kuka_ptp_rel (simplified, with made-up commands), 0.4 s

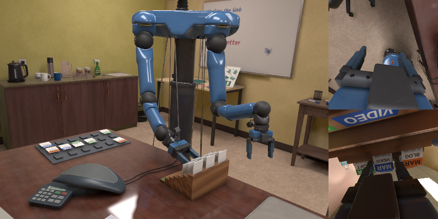R joints -33 18 61 70 -25 104, 574 206 93, 51 80 -31, -84 54 0, 61. L joints 42 6 104 0 -104 -20, 384 490 88, 8 7 -99, 38 -93 -4, 94. Torso joints 678. Base. Camera 1621 357 598, -93 -26 -25, -28 96 3

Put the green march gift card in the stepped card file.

R: PTP_REL {A1 0.25, A2 -1.08, A3 2.08, A4 -1.80, A5 -0.58, A6 1.95}
L: PTP_REL {A1 0.00, A2 -0.03, A3 0.07, A4 0.00, A5 -0.02, A6 0.00}
